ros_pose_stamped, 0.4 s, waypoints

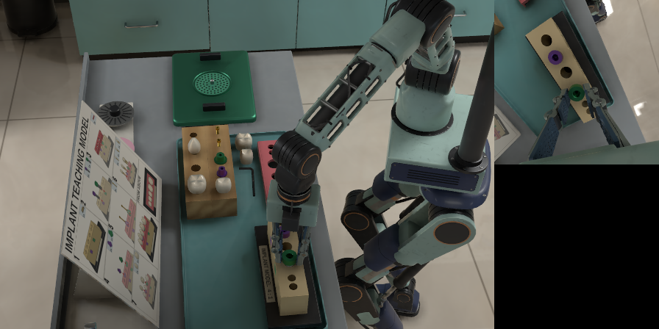R 272 489 115, 1 0 -100, -100 -6 -1, 30. Camera 155 1427 1318, 15 -69 -71, -98 -21 0
pose: {position: {x: 0.2721, y: 0.4889, z: 0.1149}, orientation: {x: -0.727, y: 0.686, z: -0.001, w: 0.003}}
gripper: {position: 0.0300}

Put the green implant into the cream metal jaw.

pose: {position: {x: 0.2721, y: 0.4888, z: 0.1162}, orientation: {x: -0.718, y: 0.696, z: -0.002, w: 0.005}}
gripper: {position: 0.0000}
